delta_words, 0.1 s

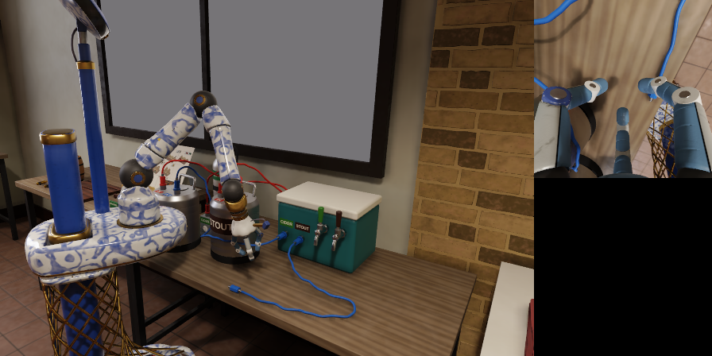R -53 612 1222, 23 97 13, -75 26 -61, 44, tips 0 -30 146, 26 15 146, -26 15 147. Base. Camera 752, 0 26 96, 100 -1 0

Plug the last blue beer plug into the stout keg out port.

R left 23 down 4 near 29 tipnear 4 ccw 12 tipleft 6 close 1t500500500i501500500m500500500 B500500500
